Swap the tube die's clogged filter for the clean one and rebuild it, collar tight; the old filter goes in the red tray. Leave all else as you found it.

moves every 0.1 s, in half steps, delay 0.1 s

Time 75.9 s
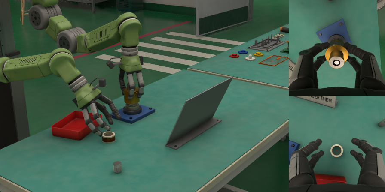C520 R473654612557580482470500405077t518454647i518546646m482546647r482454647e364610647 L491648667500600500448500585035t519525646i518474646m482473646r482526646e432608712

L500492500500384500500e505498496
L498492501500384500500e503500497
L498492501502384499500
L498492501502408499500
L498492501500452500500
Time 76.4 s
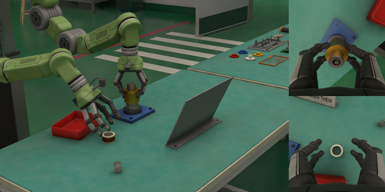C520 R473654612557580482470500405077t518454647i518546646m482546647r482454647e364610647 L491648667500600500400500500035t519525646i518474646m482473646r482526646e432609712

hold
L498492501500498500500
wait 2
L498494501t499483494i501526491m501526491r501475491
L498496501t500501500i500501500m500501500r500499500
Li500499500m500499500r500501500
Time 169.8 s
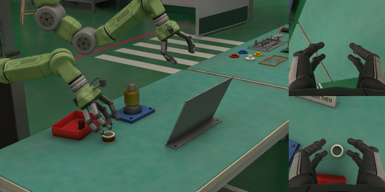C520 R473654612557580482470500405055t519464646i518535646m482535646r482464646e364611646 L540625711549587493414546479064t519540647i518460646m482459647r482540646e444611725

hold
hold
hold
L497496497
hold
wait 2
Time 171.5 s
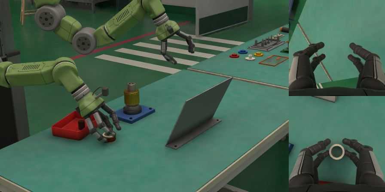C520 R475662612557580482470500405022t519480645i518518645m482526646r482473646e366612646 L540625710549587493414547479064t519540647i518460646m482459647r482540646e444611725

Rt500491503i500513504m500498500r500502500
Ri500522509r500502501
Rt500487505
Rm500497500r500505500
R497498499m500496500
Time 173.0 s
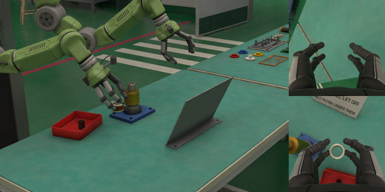C520 R482640633559580492486500401033t519476646i518524647m482527647r482473647e370607648 L540625710549587493414547479064t519540647i518460646m482459647r482540646e444611725

R526436586502478499500
R527446590502480499500m500489497r500509497
R527466594502480499500r500510497
R526482592500480500500m500489497r500511497
R523500577500484500500
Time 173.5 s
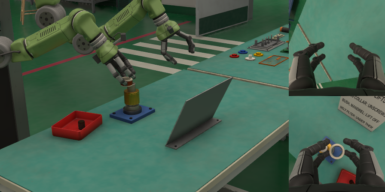C520 R490627657560580502504500400033t519476646i518524647m482527647r482473647e378601652 L540625710549587493414547479064t519540647i518460646m482459647r482540646e444611725

R517508558502490499500m500488497
R506512532502494499500r500512497
R500508513
Rm500487497r500513497
hold
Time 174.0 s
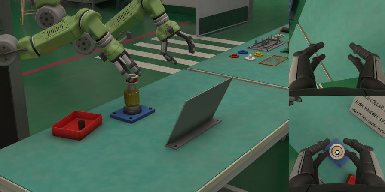C520 R493629667559580507511500401033t519476646i518524647m482527647r482473647e382600655 L540625710549587493414547479064t519540647i518460646m482459647r482540646e444611725

hold
Rm500486496r500514497
hold
Rr500515497
R495498497m500485496r500515496
hold
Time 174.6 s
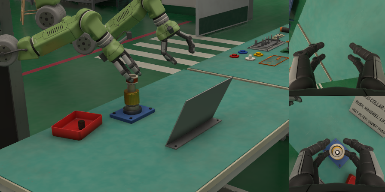C520 R493629667559580507511500401033t519476646i518524647m482526647r482473647e382600655 L540625710549587493414547479064t519540647i518460646m482459647r482540646e444611725

Rr500516496
Rm500484495
Rr500516495
hold
Rm500483495r500517495
R496498499
R493500498
R493504498r500518494
R494510500m500482495
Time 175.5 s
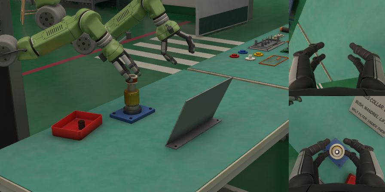C520 R493629667559580507511500401033t519476646i518524647m482526647r482474647e382600655 L540625710549587493414547479064t519540647i518460646m482459647r482540646e444611725

R496516499
R496522501r500518494
R497526499m500481494
R497526499r500519494
R497520499
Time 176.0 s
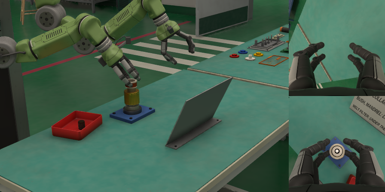C520 R492634667559580507511500401033t519476646i518524647m482527647r482474647e380602655 L540625710549587493414547479064t519540647i518460646m482459647r482540646e444611725

R496514501m500480494
R496508501
hold
Rm500479493r500520493
hold
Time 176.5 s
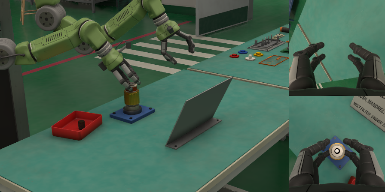C520 R492637667559580507511500401033t519476646i518524647m482527647r482474647e380603654 L540625710549587493414547479064t519540647i518460646m482459647r482540646e444611725

hold
R497500499t500494500i500506500m500485494r500514494
Rt500488500i500512500m500491496r500507496
Rt500484500i500516500m500499497r500500497
Rt500484500i500517500m500507499r500492499
Rm500511500r500489500
R497494499m500514501r500486501
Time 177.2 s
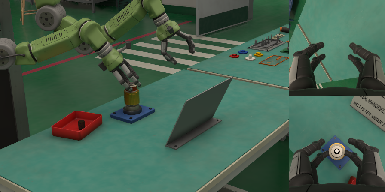C520 R492638667559580507511500401065t519459647i518540647m482528645r482471644e380603654 L540625710549587493414547479064t519540647i518460646m482459647r482540646e444611725

R497484499m500514502r500487502
R497470499m500510501
R493454492500502500500r500495501
R488444477500506500500
R477446451500512500500
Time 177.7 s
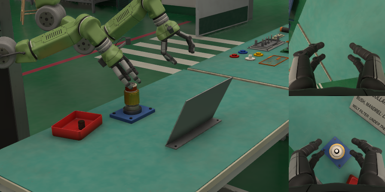C520 R492633666559580506511500401076t519454647i518546647m482545646r482455647e380602654 L540625710549587493414547479064t519540647i518460646m482459647r482540646e444611725

R466456429500516500500e482500485
R458466411500522500500e488506489 Le498496501
R456472403500524500500
R458478404500524500500
R461482414498522501500
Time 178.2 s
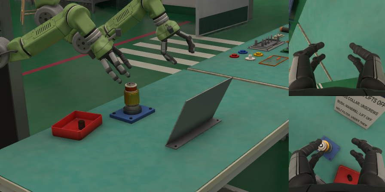C520 R484622648560580498495501400076t519454647i518546647m482546646r482454647e376601651 L540625710549587493414547479064t519540647i518460646m482459647r482540646e444610725

R471486436498516501500
R481490460500510500500
R492494482
R496498495
R497500499
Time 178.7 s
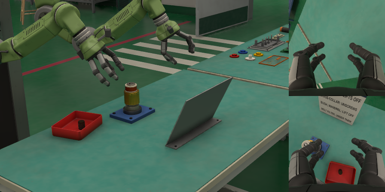C520 R478619634559580491484501401076t519454647i518546647m482546646r482454647e372601648 L540625710549587493414547479064t519540647i518460646m482459647r482540646e444610725

hold
hold
hold
hold
hold
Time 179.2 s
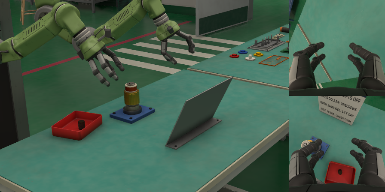C520 R478619633559580491483501401076t519454647i518546647m482546646r482454647e372601648 L540625710549587493414547479064t519540647i518460646m482459647r482540646e444610725

hold
hold
hold
hold
hold
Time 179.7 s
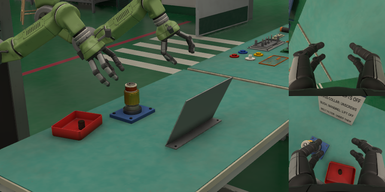C520 R478619633559580491483501401076t519454647i518546647m482546646r482454647e372601648 L540625710549587493414547479064t519540647i518460646m482459647r482540646e444610725

done
